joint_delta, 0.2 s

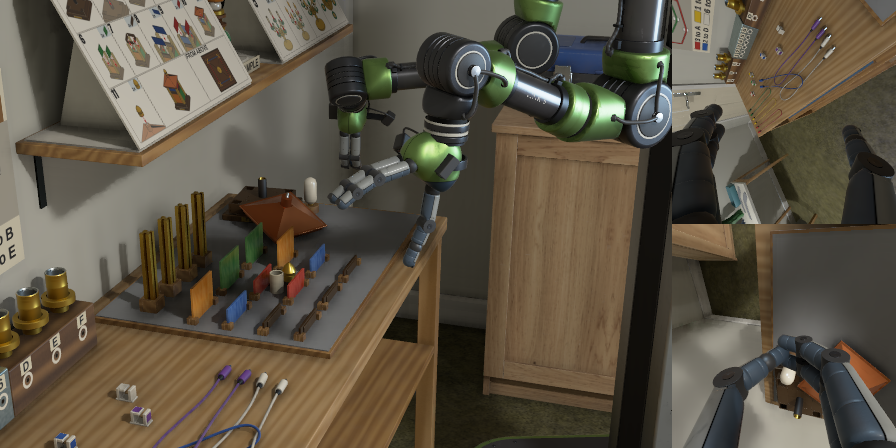R joints -7 4 83 -53 -102 -75, 462 -300 132, -2 -26 -97, 20 94 -26, 0, tips 0 -3 143, 12 2 145, -12 2 145. L joints 29 -7 121 1 -110 -5, 461 419 279, 64 29 -71, -65 -29 -71, 126, tips 0 75 145, 12 -74 147, -12 -74 147. Torso joints 756. Base. Camera 553 1686 790, -3 -93 -37, -100 3 0

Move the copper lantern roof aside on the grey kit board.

R495505495498505499500t500503498i500497498m500497498 B500500500
